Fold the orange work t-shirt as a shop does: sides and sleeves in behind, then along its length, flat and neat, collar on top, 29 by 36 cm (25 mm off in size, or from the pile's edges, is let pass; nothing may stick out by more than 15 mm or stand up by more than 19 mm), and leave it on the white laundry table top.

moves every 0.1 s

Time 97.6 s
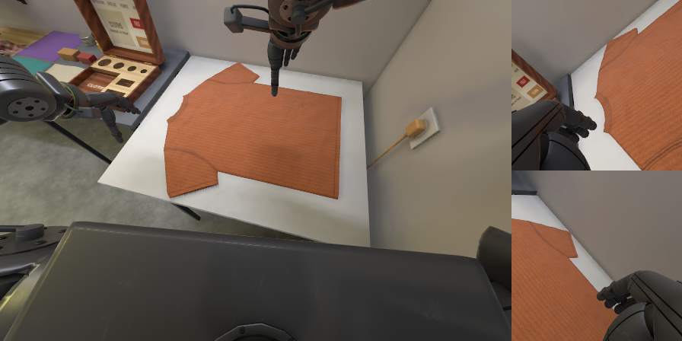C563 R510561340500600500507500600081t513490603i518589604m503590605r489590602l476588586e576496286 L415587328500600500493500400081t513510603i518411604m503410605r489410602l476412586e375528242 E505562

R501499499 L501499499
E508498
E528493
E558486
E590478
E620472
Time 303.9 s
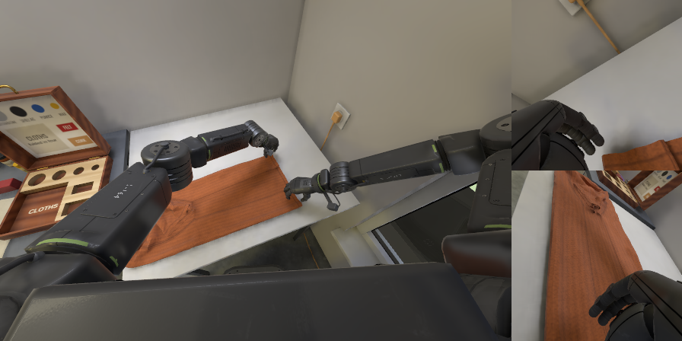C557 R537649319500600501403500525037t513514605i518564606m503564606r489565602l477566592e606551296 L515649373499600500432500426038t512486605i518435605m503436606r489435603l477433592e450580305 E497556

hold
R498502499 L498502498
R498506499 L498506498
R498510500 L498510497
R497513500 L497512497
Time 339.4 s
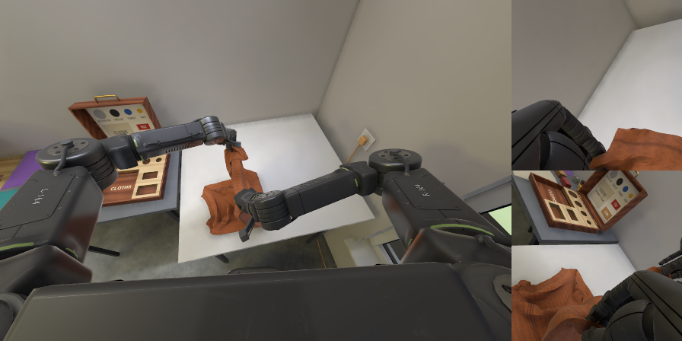C557 R491635301501600500434501575001t513537605i518550606m503551605r489545602l477546592e578584306 L475635368500600500477500403001t512474605i517459605m502461606r489462602l476460592e411572298 E497556

R480517494500498500500e472493512 L480517494500502500500
R482518495500498500500e474493511 L483518495500502500500
R484517496e476493509 L484517496500502500500
R486516496e480498506 L486516496
R489513496500499500500 L488513496500501500500
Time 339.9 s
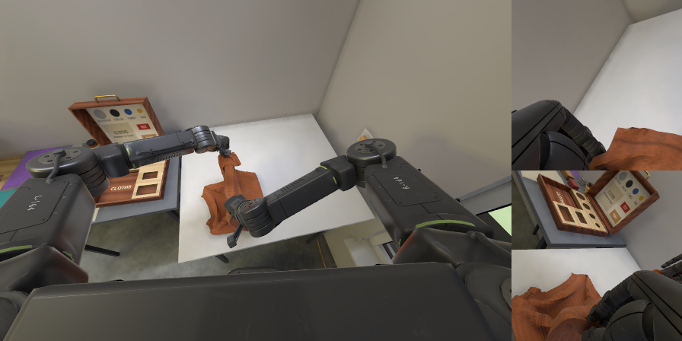C557 R482643299500600500433500574001t513537605i518550606m503551605r489545602l477546592e566582310 L467643366500600500474500404001t512474605i517459605m502461606r489462602l476460592e407575295 E497556

R493509497 L493509497
hold
hold
L501499499
hold
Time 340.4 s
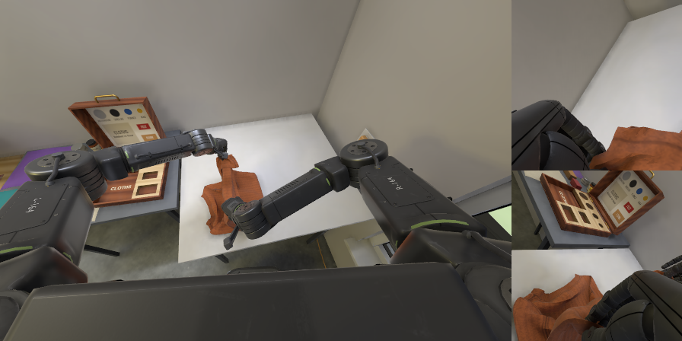C557 R480646299501600500432500573001t513537605i518550606m503551605r489545602l477546592e564583310 L465645365501600500473500404001t512474605i517459605m502461606r489462602l476460592e406576294 E497556

R501499499
hold
hold
R502499499 L502499500
hold
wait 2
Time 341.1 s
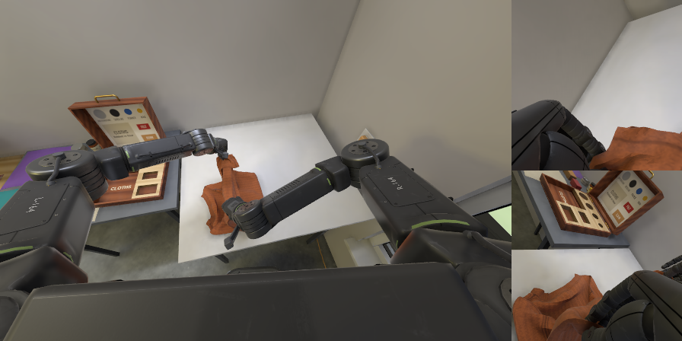C557 R480645299501600500432500573001t513537605i518550606m503551605r489545602l477546592e564583310 L465645366500600500473500404001t512474605i517459605m502461606r489462602l476460592e407576294 E497556

hold
hold
R505496500 L505495499
R510491501 L510491500
R515487502500499501500 L515486502
R518485502 L517484503500499501500
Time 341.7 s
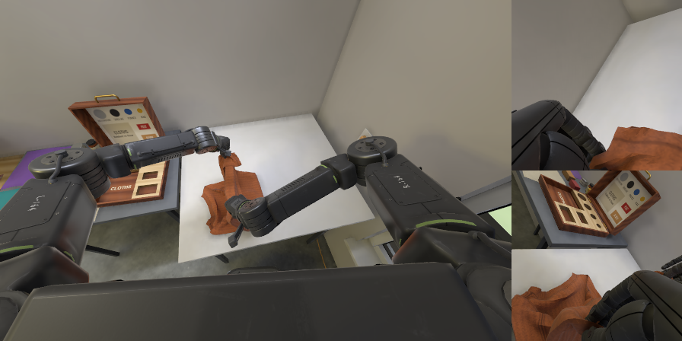C557 R484642300500600500432500573001t513537605i518550606m503551605r489545602l477546592e567581310 L468642366501600500473500404001t512474605i517459605m502461606r489462602l476460592e408575295 E497556

R520484503500499500500 L519483503
R521482503500499500500 L521482503500498500500
R522482504 L523481503
R523481504500499500500 L524480504
R525481504500499500500 L525481504500499501500
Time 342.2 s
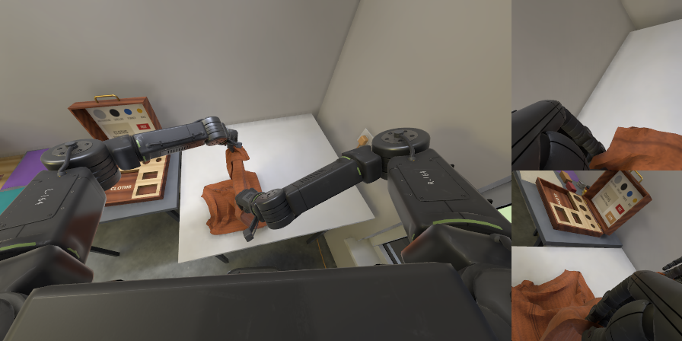C557 R493635302500600500431500572001t513537605i518550606m503551605r489545602l477546592e578574310 L477635368500600500475500403001t512474605i517459605m502461606r489462602l476460592e413573299 E497556

R526481505500499500500 L526482504500498501500e521491512
R527483505500499500500 L528482504
R529484505 L529482505501498500500
R531484506 L531483505
R533484506 L533483505
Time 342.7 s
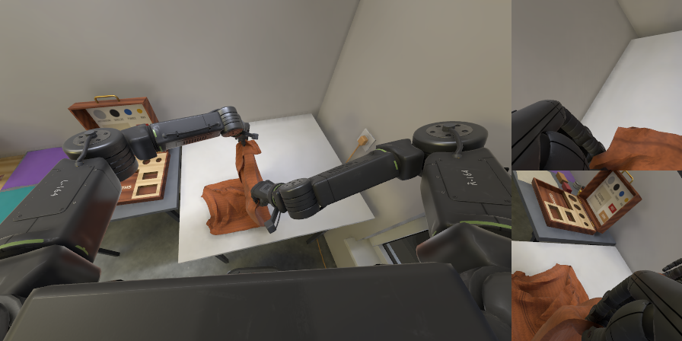C557 R505628305499600500430499571001t513537605i518550606m503551605r489545602l477546592e591566306 L489628371500600500478500402001t512474605i517459605m502461606r489462602l476460592e422570304 E497556

R532484506 L533484505500499500500
R531486506 L531485505500498500500
R526489505 L526488504
R520492503 L520491503
R513496502 L513496502501499500500
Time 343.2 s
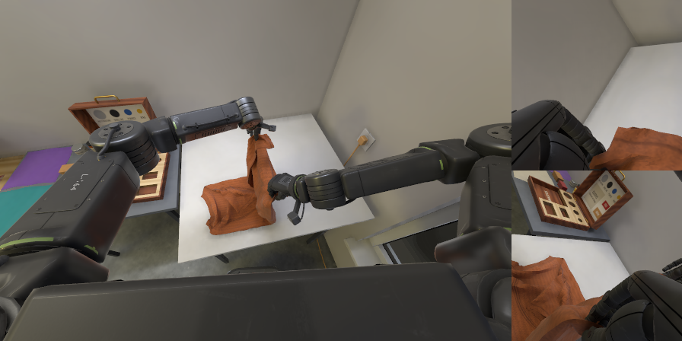C557 R516623308499600500430499571001t513537605i518550606m503551605r489545602l477546592e605559297 L501623374499600500480499402001t512474605i517459605m502461606r489462602l476460592e433569307 E497556

R507501501 L507501501
R503506500 L503506500e507501501
R502510499 L502509499
R501512499 L501512499
R501514499 L500513499
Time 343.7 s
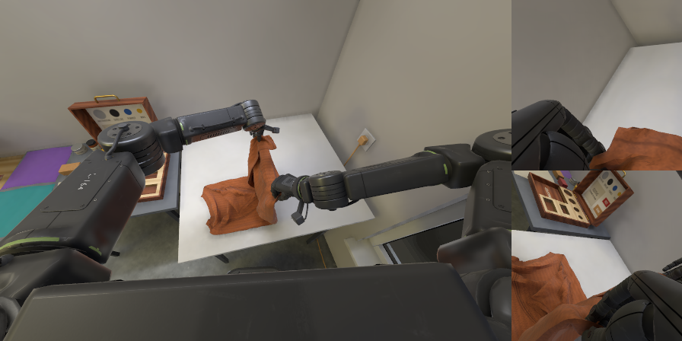C557 R518626308500600500430500571001t513537605i518550606m503551605r489545602l477546592e607559294 L503626374499600500480500402001t512474605i517459605m502461606r489462602l476460592e437569308 E497556

R500514499 L500514499
R499513498 L499512499
R499508498 L499508499
hold
hold
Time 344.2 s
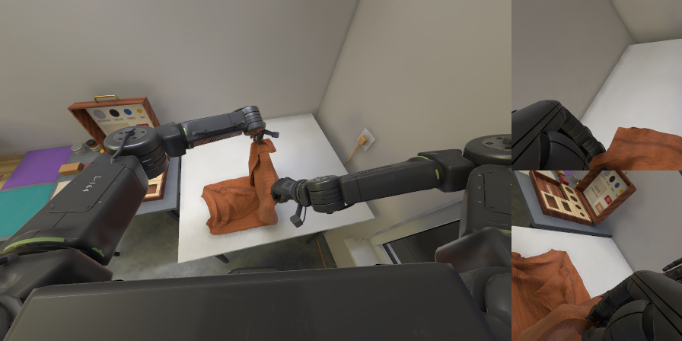C557 R518630308500600500430500571001t513537605i518550606m503551605r489545602l477546592e607562294 L503630374499600500480500402001t512474605i517459605m502461606r489462602l476460592e438572307 E497556

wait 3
R498500499
R497500499 L498499498
hold
hold
R499499498
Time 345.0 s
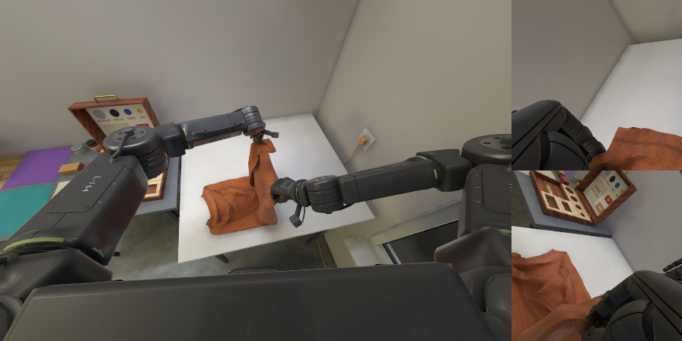C557 R518631308500600500430500571001t513537605i518550606m503551605r489545602l477546592e606563294 L503630374499600500480500402001t512474605i517459605m502461606r489462602l476460592e437572307 E497556

hold
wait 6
R494500497500499499500 L494501498500500499500
R488502496500499498500 L489502497500501497500
R482504494501498497500 L484504496500501496500
R478505494501498497500 L481505496501501496500
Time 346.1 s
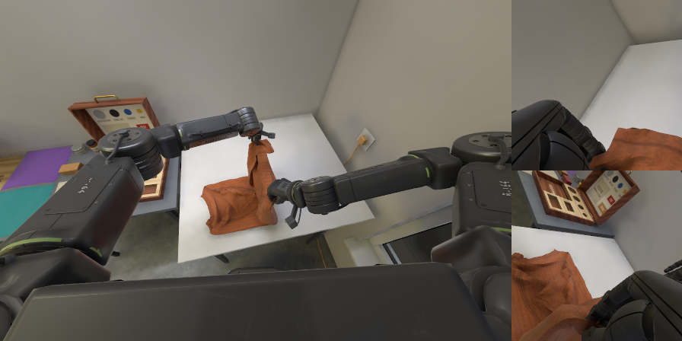C557 R515631307501600500429501571001t513537605i518550606m503551605r489545602l477546592e603564298 L500631374502600500480501402001t512474605i517459605m502461606r489462602l476460592e433573306 E497556

R476507493501498496500e471507522 L479508495501501495500
R475509492501497496500 L478509495501501495500
R474512492501497496500 L476512494501501495500
R473514492501497496500 L475515494501502494500
R473518493501497495500 L475518494502502494500e477509489
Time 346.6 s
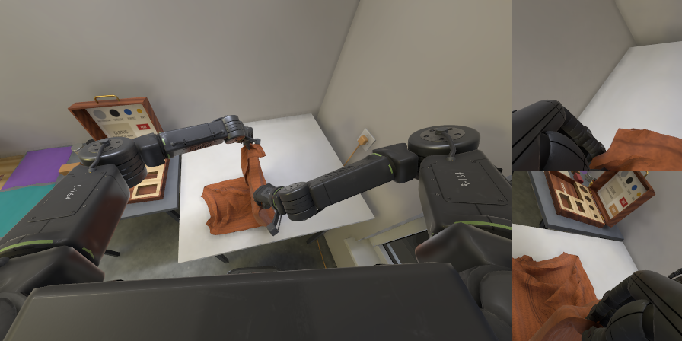C557 R505636305507600502427504568001t513537605i518550606m503551605r489545602l477546592e589569306 L492636372509600502478504402001t512474605i517459605m502461606r489462602l476460592e424576302 E497556

R473521492500496495500 L475522494502503494500e478510488
R473525493500495495500 L475526494502503494500e481512487
R474528492500495495500 L476529493502503493500e482513486
R474530493501496496500 L476530493502502493500e485515486
R475530493501496496500 L476530493502502494500
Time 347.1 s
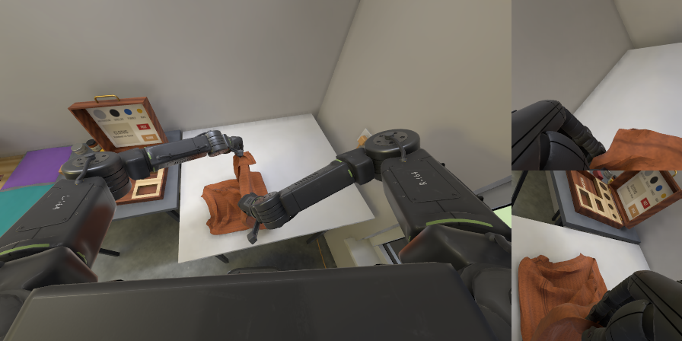C557 R494647302515599503423510563001t513537605i518550606m503551605r489545602l477546592e573577310 L482647369519598504475509404001t512474605i517459605m502461606r489462602l476460592e415581296 E497556

R475529493501497496500 L476529494502501494500
R476528493501497496500 L476528494501500494500
R477527493501498496500 L477527493501500494500
R479525494500498497500 L478525494501500494500
R480523495500498497500 L480523494502500495500
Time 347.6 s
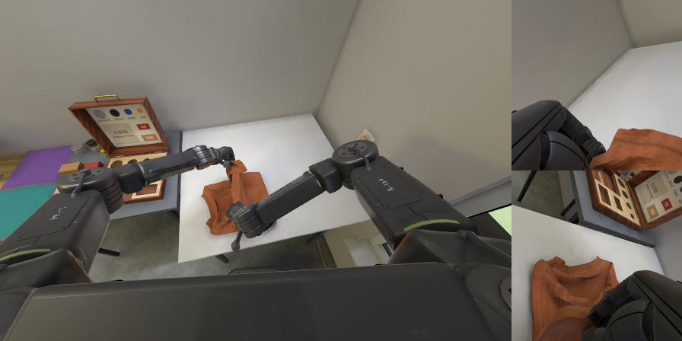C557 R484659300521598505421514560001t513537605i518550606m503551605r489545602l477546592e559585310 L472659367528596506475513404001t512474605i517459605m502461606r489462602l476460592e411587291 E497556

R482521495500498497500 L482521495502500495500
R485519495 L484519495501500496500
R488516495501499498500 L487515496501500496500
R493510497 L492509497
L497504498
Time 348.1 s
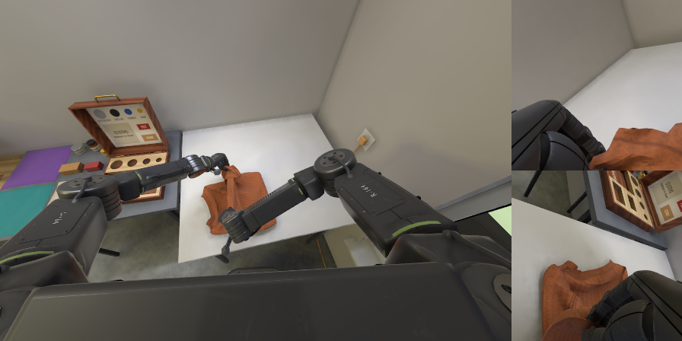C557 R477667298524597506421516559001t513537605i518550606m503551605r489545602l477546592e550590308 L465667366534594507476516404001t512474605i517459605m502461606r489462602l476460592e410590288 E497556

hold
hold
hold
hold
hold
L503499498
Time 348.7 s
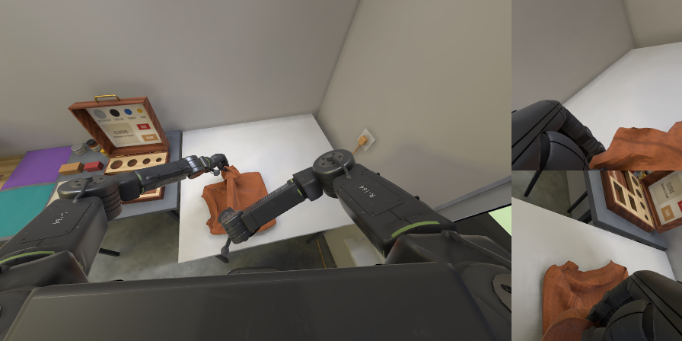C557 R477667298524597506421516559001t513537605i518550606m503551605r489545602l477546592e550590307 L465668366534594507476516404001t512474605i517459605m502461606r489462602l476460592e410590288 E497556

R502500499
hold
L502499499
hold
R501499499
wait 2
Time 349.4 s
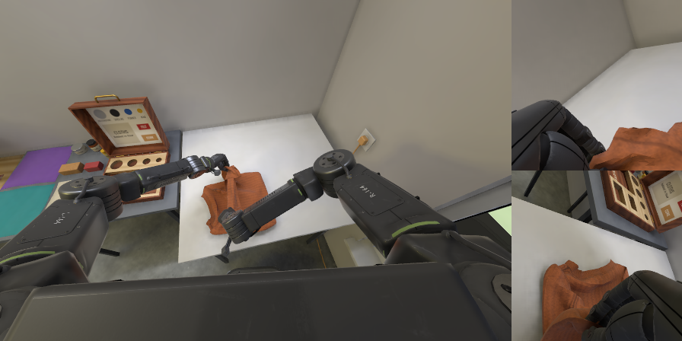C557 R478668298524597506421516559001t513537605i518550606m503551605r489545602l477546592e550590307 L466668366534594507476516404001t512474605i517459605m502461606r489462602l476460592e410590288 E497556

hold
R501499499
Re501502502 L501498498e498501502
R501498499e502504503 Le495504501
Re502507505 Le493507501
Re502508506 Le492509501
R501499499e502510506 Le491510501
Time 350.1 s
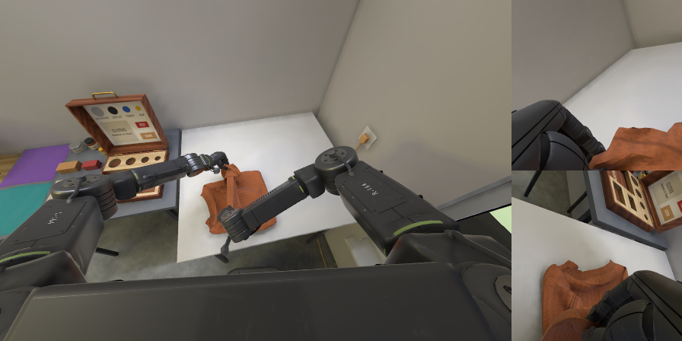C557 R478663298524597506421516559001t513537605i518550606m503551605r489545602l477546592e551587309 L466663366534594508476516404001t512474605i517459605m502461606r489462602l476460592e407588288 E497556

Re502511506 Le491511501
Re502511506 Le491511501
Re502510506 Le492511501
R501500499e501509505 L501499499e493509502
Re501508504 Le495508502
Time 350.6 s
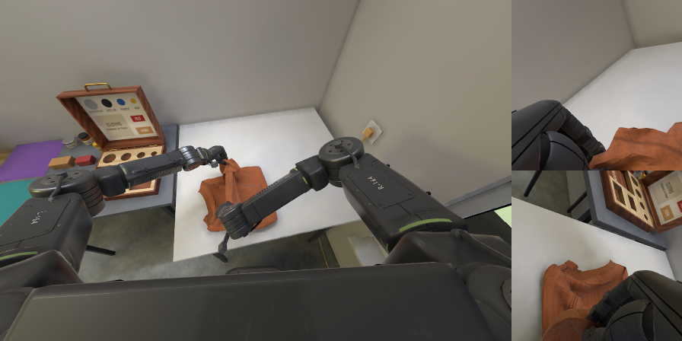C557 R478653298524597506421516559001t513537605i518550606m503551605r489545602l477546592e552582311 L465653366534594508476517404001t512474605i517459605m502461606r489462602l476460592e403583287 E497556

R501501499 L501500499
Re500503502 Le499503502
hold
hold
hold
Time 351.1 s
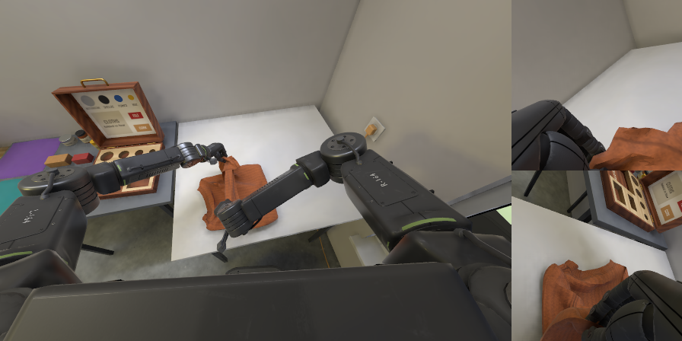C557 R478650298524597506421516559001t513537605i518550606m503551605r489545602l477546592e552580312 L465650366534594508476516404001t512474605i517459605m502461606r489462602l476460592e402581288 E497556

hold
R496503498 L497503497500499499500
R490507497 L492507496500499497500
R484512496500500499500 L487512494501498495500
R481515496 L484514493501498494500
R478517496500500499500 L481517492501498493500
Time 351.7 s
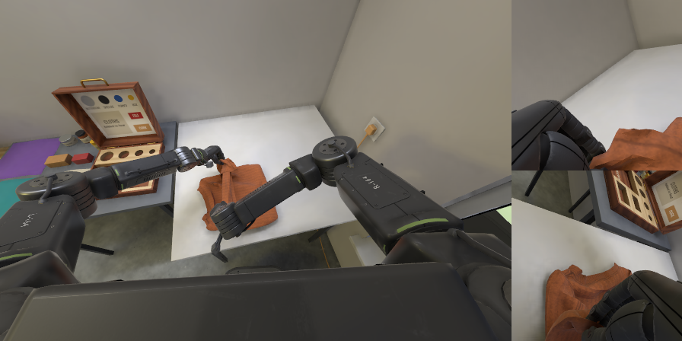C557 R473653298525597506421517559001t513537605i518550606m503551605r489545602l477546592e546583311 L462654364538592509478518404001t512474605i517459605m502461606r489462602l476460592e400583285 E497556

R477518496500500499500 L479518493501497493500
R477519496500500498500e478520486 L479520492501497492500
R477519496e481526482 L480520492500497492500
R478519496501500498500e483529479 L480520492500497491500
R479519497e484527478 L481519492500497491500
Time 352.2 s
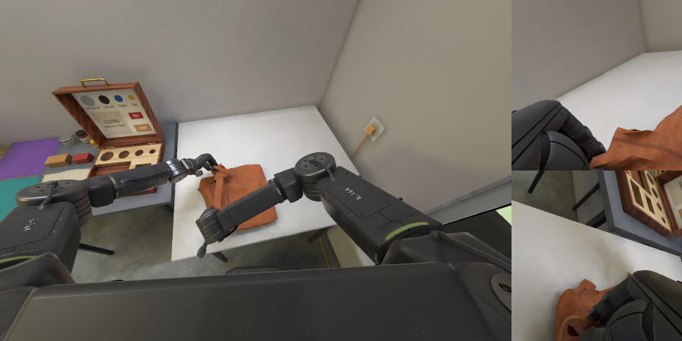C557 R464661296528596505421519559001t513537605i518550606m503551605r489545602l477546592e537591305 L454661362548587511484521404001t512474605i517459605m502461606r489462602l476460592e399585282 E497556

R481518497501500499500e485526478 L482518493501498492500
R483516497501500499500e486523478 L484516494501498493500
R486514497501500499500e488519481 L487514495500498494500
R489511498501500499500e489514484 L490511495500498495500
R493507498e493509490 L494507497500499497500
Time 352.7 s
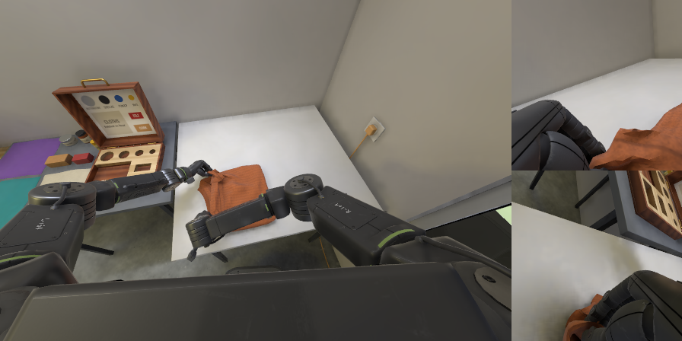C557 R455669295530595506422521559001t513537605i518550606m503551605r489545602l477546592e532601296 L447669360558581513490523403001t512474605i517459605m502461606r489462602l476460592e401587283 E497556

hold
hold
R501499499
hold
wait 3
R499500499 L500499498
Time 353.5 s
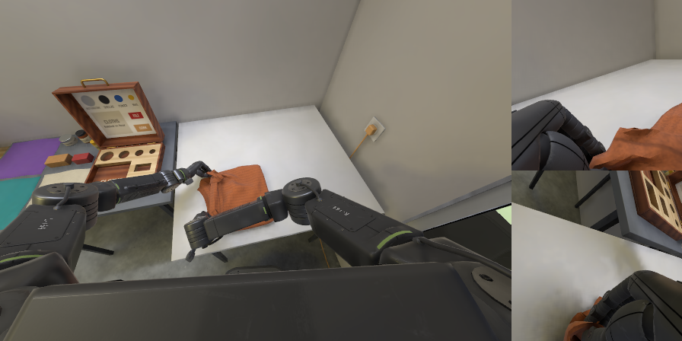C557 R455670295530595507422521559001t513537604i518550606m503551605r489545602l477546592e531602295 L446670359559580513490523403001t512474605i517459605m502461606r489462602l476460592e401588283 E497556

R497500499e497505494 L498500498500500499500
R496501498e497507492 L497500498
R496501498e497508491 L497500498
Re498505494 L499500498501500500500
hold
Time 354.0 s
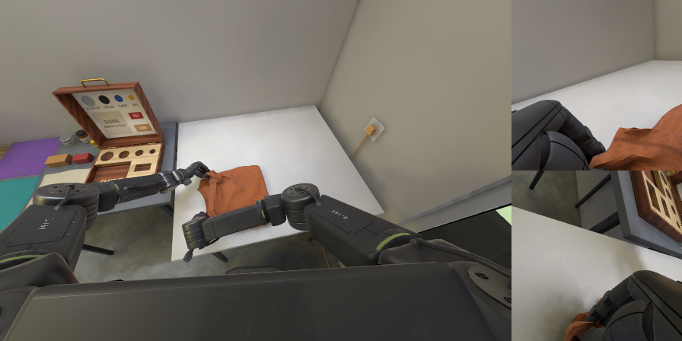C557 R453670295531595507422521559001t513537604i518550606m503551605r489545602l477546592e530604292 L445670359559579514491524403001t512474605i517459605m502461606r489462602l476460592e401588283 E497556

hold
hold
Lm502505497
Rt501507497i500494498m500501500r500504501l499504500 Lt501488497i501502499m501499499r500494501l499495501
Rt500492500i500504499m500506500r500509501l499510500 Lt501500499i501490501m500488501r499484502l498487501
Rt500483500i500510499m500509500r501512500l500511500 Lt500508500i501483501m500481499r500480500l500479500
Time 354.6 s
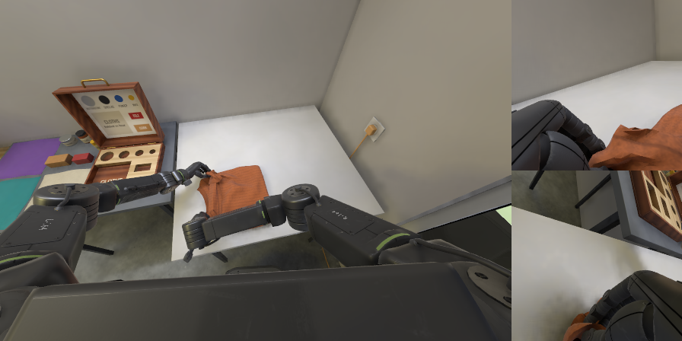C557 R453670295530595507422521559006t513534604i518551605m503554605r489550602l476552592e530604292 L445670359559579514491524403006t513472604i518454605m503453607r488452604l475452593e401588282 E497556

Rt500481500i499511499m500508500l500511500 Lt500511500i500483500m501483499r500486499
Ri500508500r500509500l501508500 Li500487499r501493498
Rt500494500 L501499499t500504500i500495500r501495499l501496499
Lm500499500
hold
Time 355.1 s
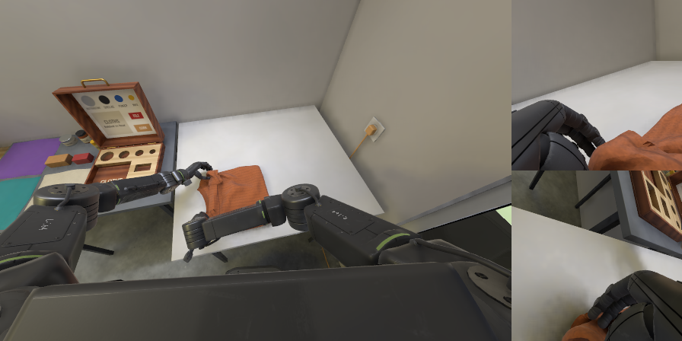C557 R453670295530595507422521559031t513518605i518561605m503561605r489561602l477562592e530604292 L444670359559579514491524403031t513482605i518439606m504439605r490439602l477438592e401588282 E497556

hold
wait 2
R500496499e500502499 L498495498500500501500
R499492499500500501500e502503498 L495492498
R498489499499499502500e503504498 L492488498500501502500
R498487499e505503498 L491487498500501503500
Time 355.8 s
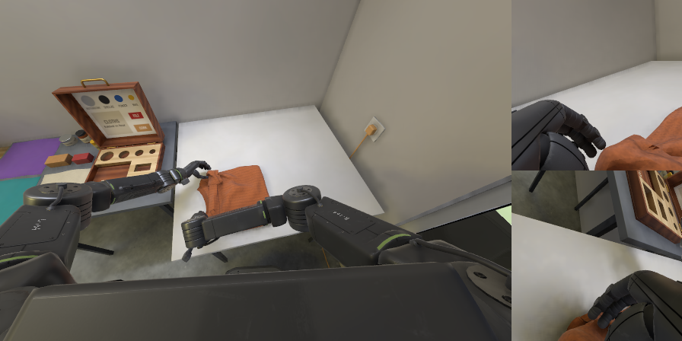C557 R452668295529595506422520559031t513518605i518561605m503561605r489561602l477562592e531605292 L442668359558580514490524403031t513482605i518440606m504439605r490439602l477438592e399586282 E497556

R499486499499498502500e505502500 L492486498500501503500
R499485499499498503500e505499503 L493485498500501503500
R500485499499498503500 L495484498500502504500
R500484499499498503500 L496483498500502504500
R501484499499498503500 L499483499500502504500
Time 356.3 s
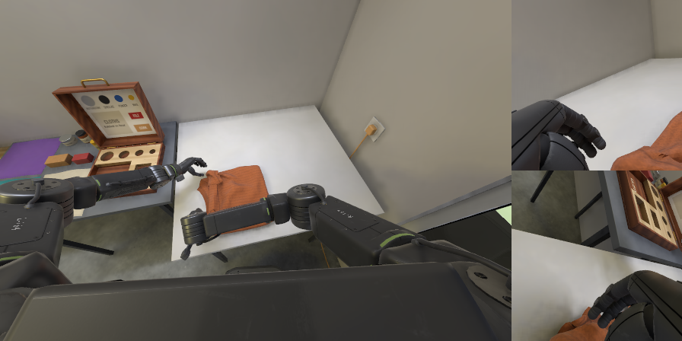C557 R451662295525597506419518556031t513518605i518561605m503561605r489561602l477562592e533605293 L439662358554583512486523404031t513482605i518440606m504439605r490439602l477438592e395581281 E497556

R501484499499498504500 L500483499500502504500
R503484499499497504500 L503483499501504506500
R507484500498496504500e512491513 L507483500502506508500
R514484503498495504500e519484519 L515483501502509510500
R523484505498494505500e527478525 L525483502502512512500
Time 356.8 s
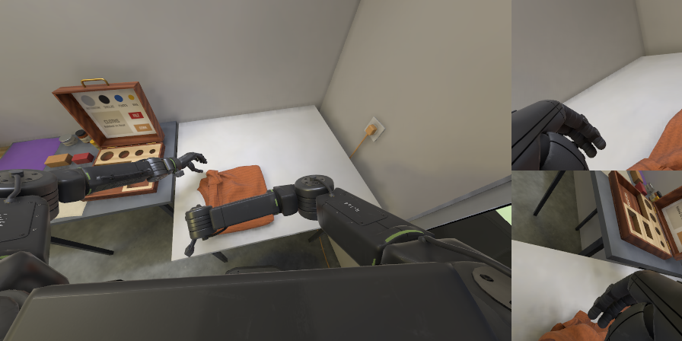C557 R454655296519598505415514551031t513518605i518561605m503561605r489561602l477562592e538601298 L442655359546588510476523406031t513482605i518440606m504439605r490439602l477438592e392574282 E497556

R532484508498493505500e536474526 L535483504502513513500
R540484509498493504500 L542483505503514513500
R545486510497493504500 L547485505503514513500
R546489510497493504500 L548488505503514513500
R545493510498493504500 L546492505503513512500
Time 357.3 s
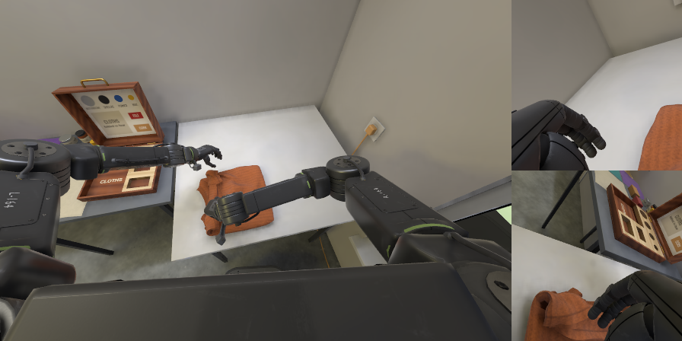C557 R470649300512599503409510541031t513518605i518561605m503561605r489561602l477562592e557592306 L459649361529595505453519414031t513482605i518440606m504439605r490439602l477438592e399566291 E497556

R543496510498493504500 L543495505502513511500
R541499509498492503500 L541498505501514510500
R539500509499492503500 L540499505501514508500
R539501508499492502500 L539500505501514507500
R538502508499492502500 L538501504500513507500
